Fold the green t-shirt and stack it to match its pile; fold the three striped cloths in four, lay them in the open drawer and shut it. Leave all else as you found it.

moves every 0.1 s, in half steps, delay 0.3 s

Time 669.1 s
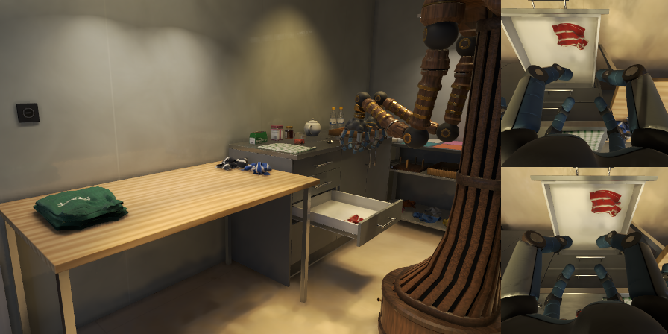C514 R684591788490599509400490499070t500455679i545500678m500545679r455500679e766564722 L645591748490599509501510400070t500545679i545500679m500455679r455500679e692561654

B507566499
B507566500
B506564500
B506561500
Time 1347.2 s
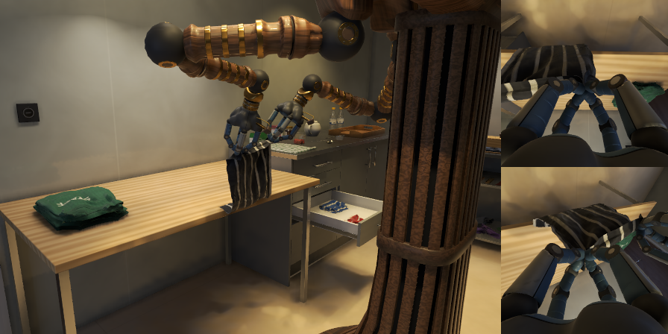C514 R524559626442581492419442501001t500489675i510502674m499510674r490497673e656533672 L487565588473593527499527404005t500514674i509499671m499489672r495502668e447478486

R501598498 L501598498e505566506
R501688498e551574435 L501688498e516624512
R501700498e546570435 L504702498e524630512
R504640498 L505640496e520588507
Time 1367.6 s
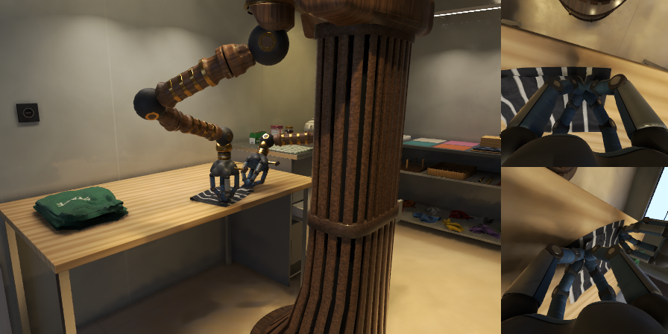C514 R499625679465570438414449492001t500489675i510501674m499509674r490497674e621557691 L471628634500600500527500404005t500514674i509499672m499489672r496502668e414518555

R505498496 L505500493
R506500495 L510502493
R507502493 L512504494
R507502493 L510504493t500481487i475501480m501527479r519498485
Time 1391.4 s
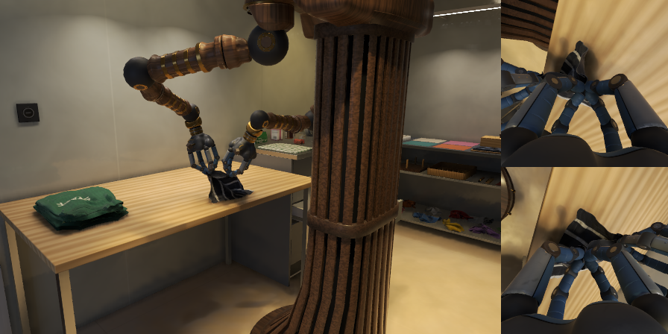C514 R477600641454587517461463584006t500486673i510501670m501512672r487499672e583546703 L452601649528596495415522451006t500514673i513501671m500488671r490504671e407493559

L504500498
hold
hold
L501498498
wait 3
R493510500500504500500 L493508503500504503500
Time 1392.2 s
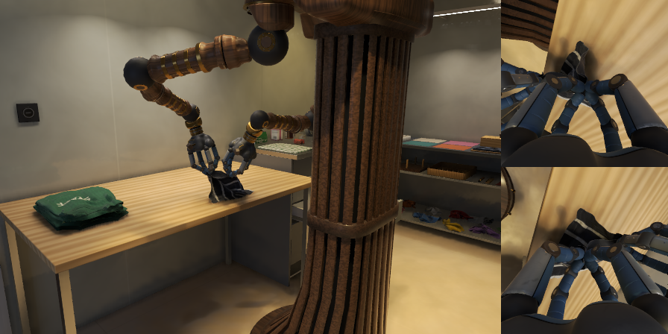C514 R477601641454587517461463584006t500486673i510501670m501512672r487499672e583546703 L452601649528596495415522451006t500514673i513501671m500488671r490504671e407493559

R483522500500506503500 L485520507501506506500e506506519
R480526501499506504500 L483524507501506506500e506506519
R480524501499506504500 L483524507501506506500e507512517
R480522501499506504500 L483524507501506506500e507512517
R481524499500506503500 L483522507501506506500e507512517
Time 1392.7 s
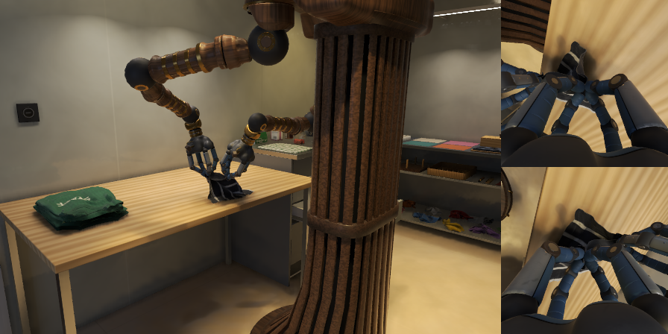C514 R475604642454587518464463585006t500486673i510501670m501512672r487499672e582548701 L449604650525597495414520454006t500514673i513501671m500488671r490504671e408494560

R481524499502506504500 L483522507502508504500e507512517
R482522502501506506500 L481522506501508506500
R483522500501506506500e492510487 L485522504501506506500
R485522497501506506500e490510486 L488522504503506507500
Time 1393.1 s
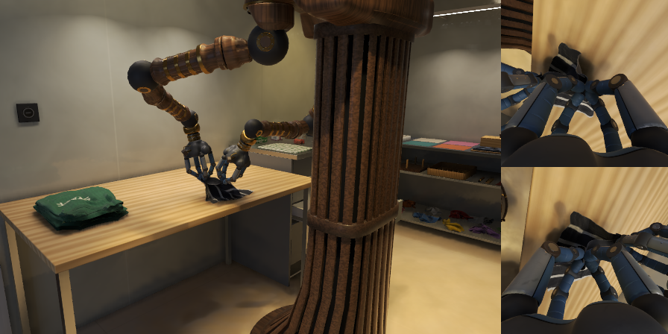C514 R470609642453586520468462587006t500486673i510501670m501512672r487499672e580551698 L446609651522597494411518458006t500514673i513501671m500488671r490504671e409495563

R485522497501506506500e493514485 L488520504503506507500
R483522496501506506500e494514484 L488520504503506507500
R483522496503506507500e494514481 L489522502501506508500
R485522497503506507500e496514482 L489522502501506508500
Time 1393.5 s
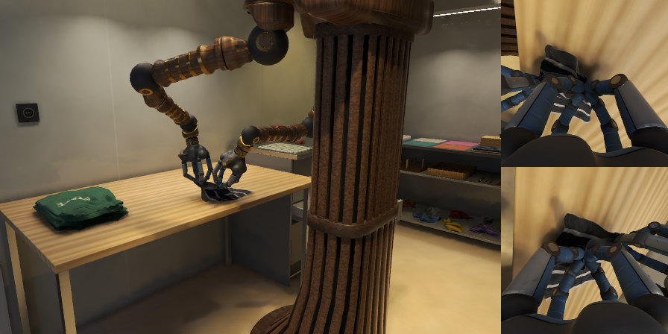C514 R465615642451584524475460588006t500486673i510501670m501512672r487499672e578554694 L441615653517598494408514464006t500514673i513501671m500488671r490504671e410497566

R485522497501506506500e496514482 L488522504503508507500
R485522497501506506500e494514481 L487520505503508507500
R482520497503508507500e492514480 L485520504504508508500i471499479
R482520497504508508500e489516477 L488520504504508508500
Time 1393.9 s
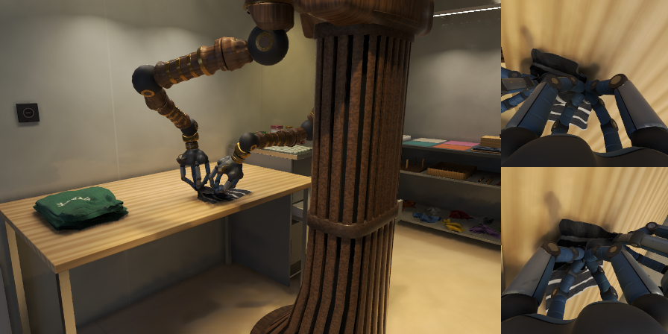C514 R461620641448581527481458589006t500486673i510501670m501512672r487499672e577557690 L438620654512599494406510469006t500514673i513501671m500488671r490504671e411499568

R482520497504508508500e489516475 L487520505503508507500
R484520498503508507500e487514476 L487518505504508505500
R491512499 L490510503t500480487
L500502500
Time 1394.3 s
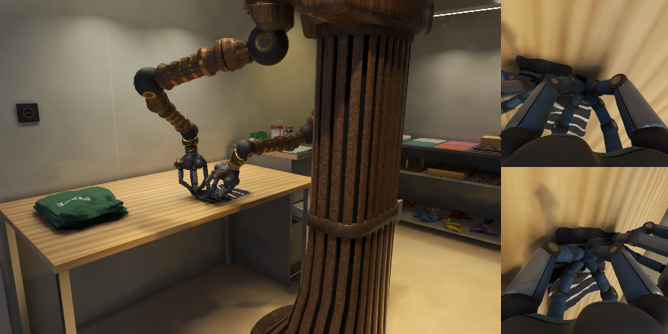C514 R457625641446578532488456589006t500486673i510501670m501512672r487499672e575561685 L434625655507600496403505475006t500514673i513501672m500488671r490504671e412500570

Lt500480486
Lm500529478r527496479
Li470499478
hold
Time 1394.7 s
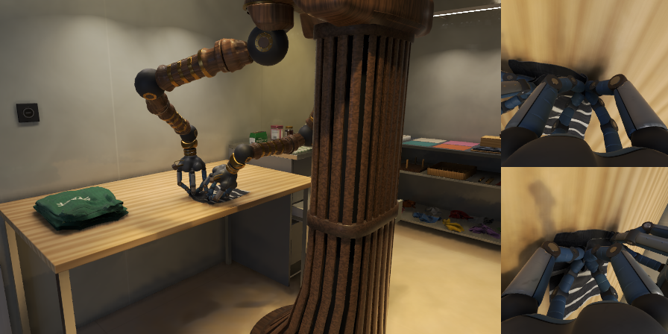C514 R455628641446577534491455589006t500486673i510501670m501512672r487499672e574563682 L432628656505600497403504478006t500514674i513501672m500488672r490503671e412502570

R500498500496502495500 L501498498497500498500m500530478
R498498499489502487500 L500500500490500490500
R498498499483502483500 L499500502486500485500
R498498499481502479500 L500500503486500482500t500479485
R498498499481500479500e476488503 L500498500486500482500
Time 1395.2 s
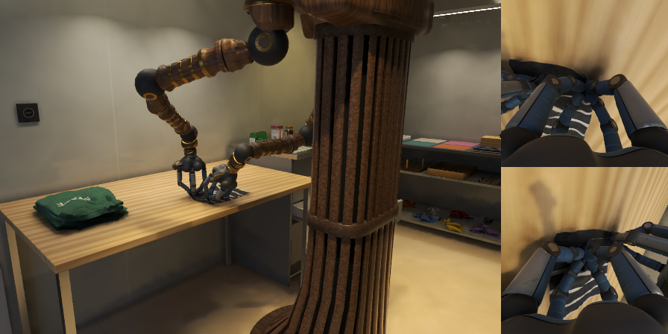C514 R455627641447578533491456589006t500486673i510501670m501512672r487499672e573563682 L432627655506600496403505478006t500514674i513501672m500488672r490503671e413502571

R500500497482500480500 L501500498484500484500
R498498499482502480500 L500500500486502485500
R498498499485504480500 L502500501488500486500
R498498499488506479500e460486498 L502498501489500487500
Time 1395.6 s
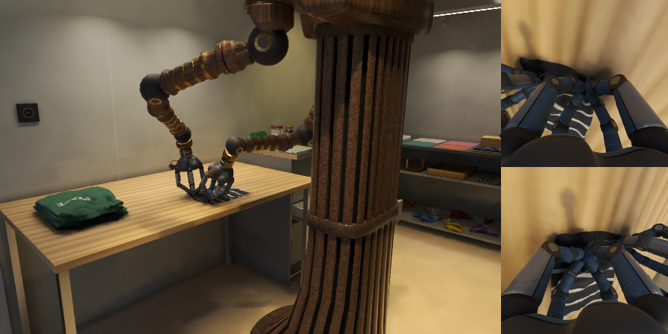C514 R454628640460589522486470595006t500486673i510501670m501512672r487499672e569562682 L432628655519597486404515477006t500514674i513501672m500488672r490504671e416506575

R498500499488506479500 L500498500489500487500
R498500499488506479500 L500500500488500486500
R500500497488506479500 L499500502488500486500m500530477
R501500498488506479500 L500500503489500487500
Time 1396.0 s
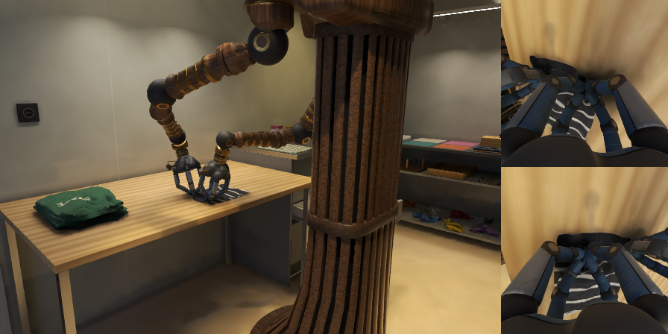C514 R454628640475596513486484598006t500486673i510501670m501512672r487499672e563559681 L432628655529593476406523475006t500514674i513501672m500488672r490504671e420511581

R501500498487504476500 L502500501489500487500
R500500497490504483500 L500496500490500490500
R501500498496502492500 L501496498
hold
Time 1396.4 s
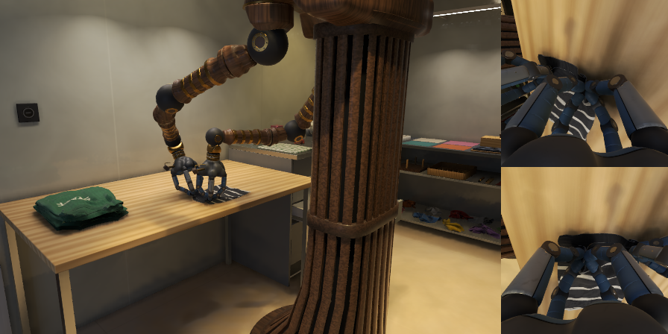C514 R454629639492600504489495599006t500486673i510501670m501512672r487499672e555557679 L432628655539586468409531473006t500514674i513501672m500488672r491504671e427516589

hold
hold
R505502496
R505504496t500518488i478499484m499473481r526501481
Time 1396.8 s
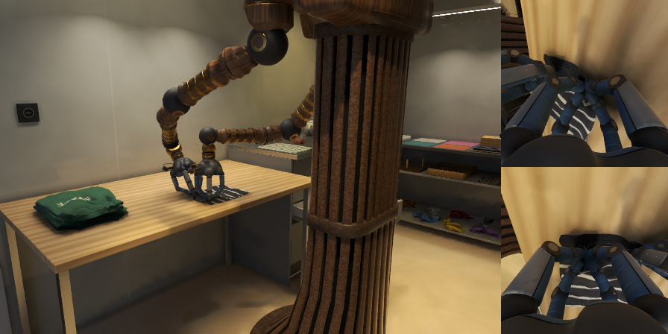C514 R453628639500600500490500599006t500486673i510501670m501512672r487499672e550555678 L432628655544583465411535471006t500514674i513501672m500488672r491504671e431518593

Rt500512493i486499491m499482488r518501488
R506502495t500498501i503499502m499500500r500501500
R507502493t500487505i517499508m499515506r486501506e498498503
R506502495t500487505i518499508m499515506r485501506e498496503 Le508498516
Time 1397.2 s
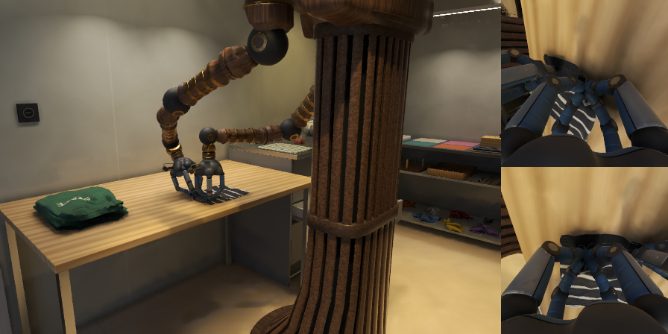C514 R453629639500600500490500599006t500486673i510501670m501512672r487499672e550555678 L432628655543583464411534471006t500514674i513501672m500488672r491504671e431518593

R503500495500502500500t500484504i522499507m499519506r482500506
Rt500495501i508500502m499507502r493500502
R503498495t500493501i507500501m500507501r493500501
Rt500496500i503500500m500502500r497500500
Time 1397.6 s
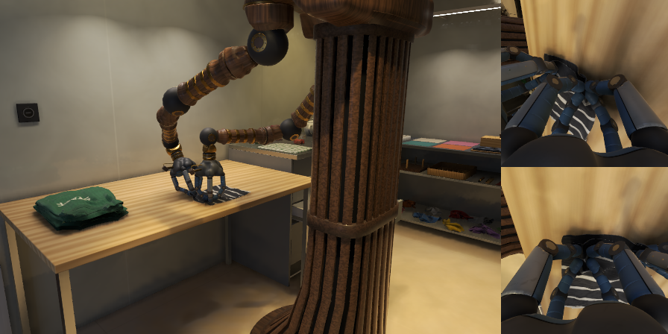C514 R454629638500600500490500599026t500476678i522500677m501522677r478500677e550555678 L432628655543583465411534471006t500514674i513501672m500488672r491504671e430517594

R505500496t500491500i508499500m500506500r494500500
R505500496t500495500i505499500m500502500r498500500
R503498495t500492500i509499500m500506500r494500500
Ri507500500
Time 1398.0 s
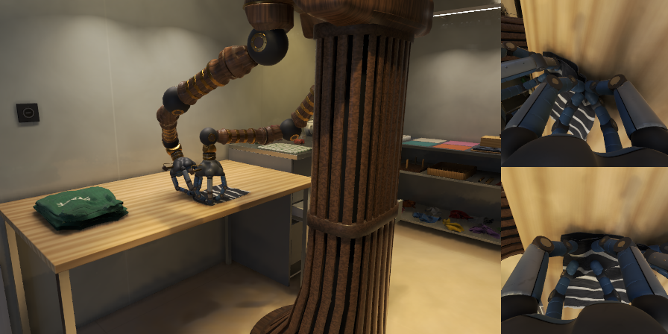C514 R454629637501600500491500600045t500467679i532500679m500532679r468500679e550555678 L432628655543583465411534471006t500514674i513501672m500488672r491504671e431517594

R502500497t500494500i507500500m500507500r493500500
R503500495500502500500t500499500i503500500
Rt500498500i505500500m500507500r494500500
R504498498m499507500r495500500
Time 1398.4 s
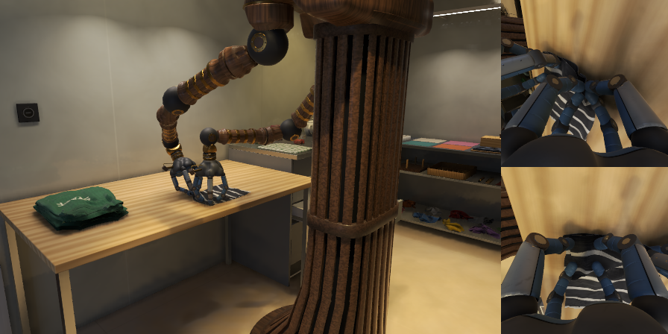C514 R455629637501600500491500600058t500459679i539500679m500536679r463500679e550556678 L432628655543583465411534471006t500514674i513501672m500488672r491504671e430517594

R504498498t500499500r495500500
Ri501500500m499502500r498500500
Ri499500500
Rm500499500r501500500
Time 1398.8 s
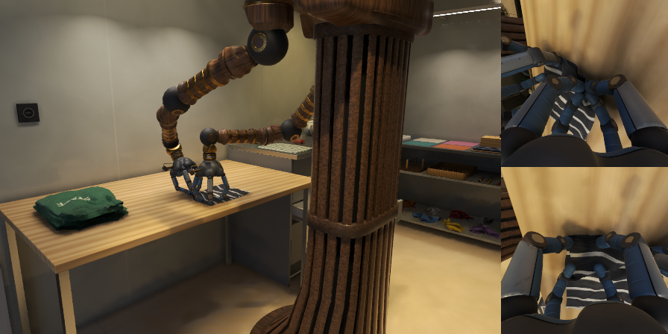C514 R455629636501600500491500600067t500457679i544500678m500543678r458500679e550556677 L432628655543583465411534471006t500514674i513501672m500488672r491504671e430517594

hold
R500500500t500501500
R498502499t500504499i495500499m500495499r505500499
R500502497t500507498i491500497m500491497r509500497
R500502497t500507498m500491497r509500497
R501504498t500503499i496500499m500496499r505500499
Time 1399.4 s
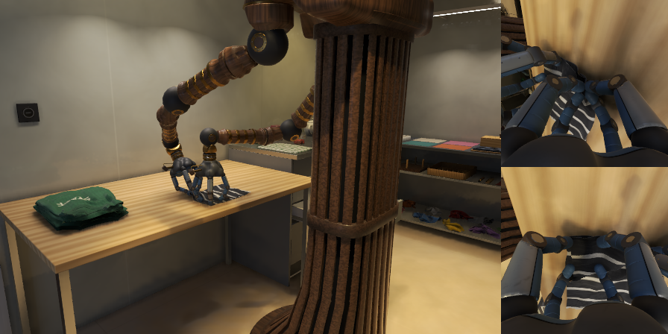C514 R455629636501600500491500600068t500457679i544500678m500544678r456500678e550556677 L432628655543583465411534471006t500514674i513501672m500488672r491504671e431517594

R503504500i500500501m500500501r500500501
Rt500499501i502500502m500503502r498500502
R503504500t500498502i503500502r497500502
R503506500m500502501
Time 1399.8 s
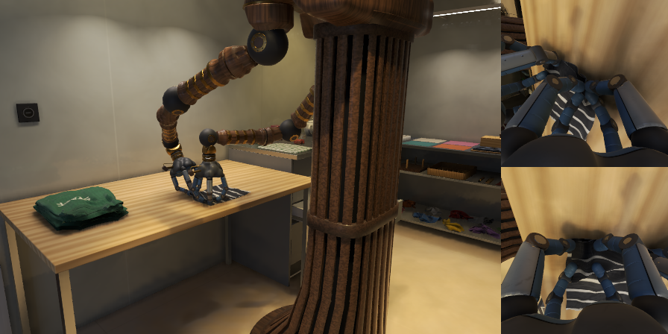C514 R454630635501600500491500600053t500463677i537500676m500536676r464500676e550556677 L432628655543583465411534471006t500514674i513501672m500488672r491504671e431517594

L503498500
Rt500499501
R503506500502500501500
Ri503500502m500502501
hold
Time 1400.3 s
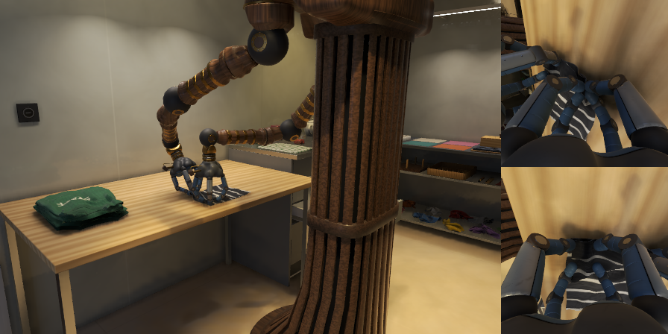C514 R454630635500600500491500600055t500463678i537500677m500538677r464500677e550556677 L432628655543583465411534471006t500514674i513501672m500488672r491504671e431517594

Rt500498501
R502506501r497500502
R500506503t500499501i501500502m500500501r498500502
R499508502t500502499i499500500m500497499r501500500
R499508502t500509497i489500496m500486495r512500496
R499508504t500520491i475500488m501472487r527500487
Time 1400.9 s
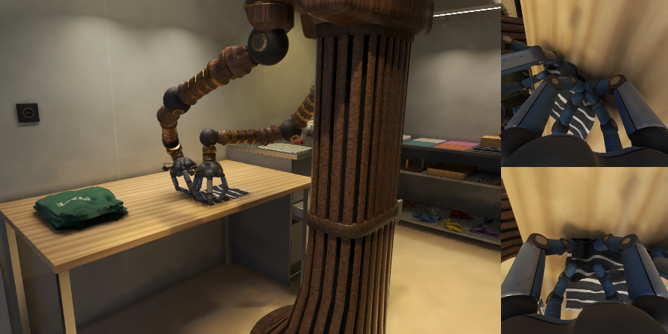C514 R454630635500600500491500600056t500463678i537500677m500539678r464500677e550556677 L432628655543583465411534471006t500514674i513501672m500488672r491504671e431517594

R499506504t500527485i463500478m500462477r538500477
R499502502t500523487i468500480m500468480r532500480
R500498500t500516492i479499488m500481489r519500489
R500500500r517502491
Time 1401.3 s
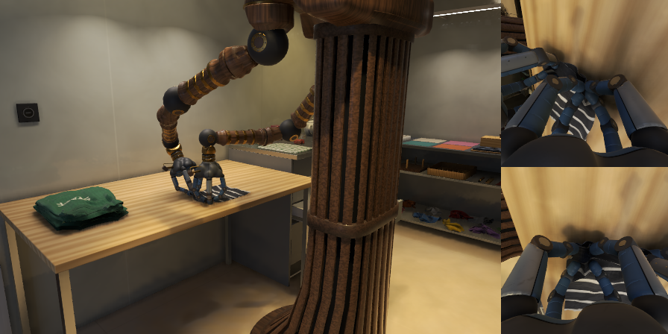C514 R453630636500600500491500600024t500477673i521500671m500520671r480500670e549556676 L432628655543583465411534471006t500514674i513501672m500488672r491504671e431517594

R499500502t500516491m500482489r518502489
Rt500518490i478499487m500480488r520502488
R499502502t500518489i477499486m500479487r521502487
R499502502m500479486r521502486
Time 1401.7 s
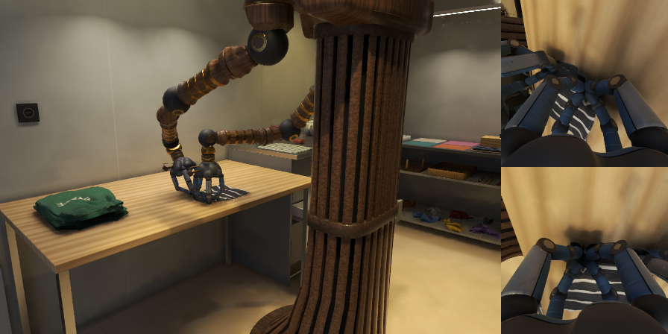C514 R453630636500600500491500600012t500481672i514501668m500513668r488498667e549556676 L432628655543583465411534471006t500514674i513501672m500488672r491504671e431517594

R499504502t500520488i475499484m500477485r522502485
R499504502m500477484r523502484
Rt500520487
R502504501t500521486i474499482m500476483r524502483
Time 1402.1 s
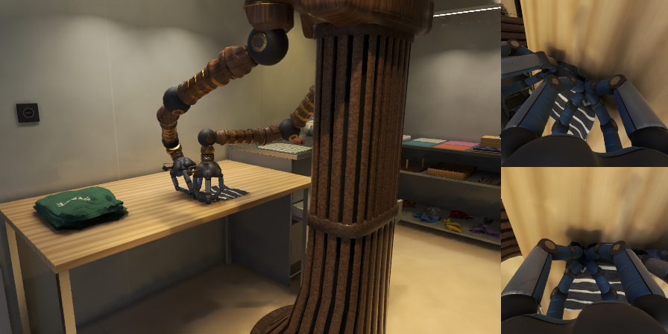C514 R452630637500600500492500600012t500481673i514501670m500513669r488498669e548555676 L432628655543583465411534471006t500514674i513501672m500488672r491504671e431517594

hold
hold
hold
Rt500522486
